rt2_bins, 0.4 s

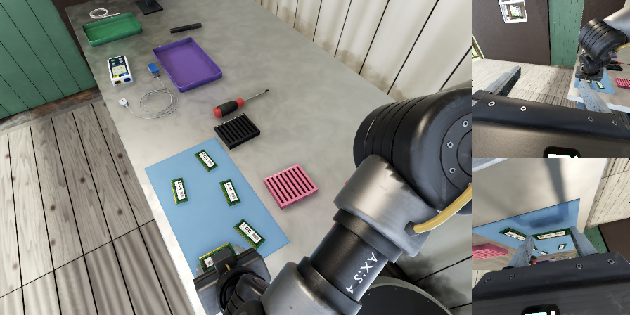R 627 -73 43, 35 -50 -80, 82 57 0, 69. L 511 231 232, 83 -55 -7, -55 -79 -26, 110. Camera 563 71 581, 9 -59 -80, -99 -12 -3

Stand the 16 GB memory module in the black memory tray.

0 128 128 144 128 128 128 113 128 128 128 128 128 128 0
